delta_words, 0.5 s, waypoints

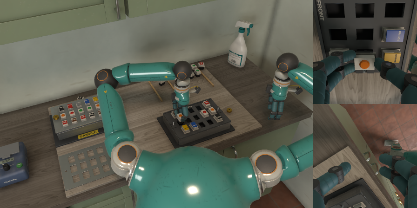R 442 819 865, 0 100 0, -10 0 -99, 45, tips 0 -31 145, 12 30 146, -12 31 147. L 78 863 900, 0 100 1, 34 1 -94, 27, tips 0 22 145, 12 -22 147, -12 -22 147. Base. Camera 1880, -2 66 75, 100 3 0

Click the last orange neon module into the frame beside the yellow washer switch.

R right 0 open 1t500500500i500500500m500500500 L down 9 tipaway 0 close 15t500491497i500507498m500508498 B500500500
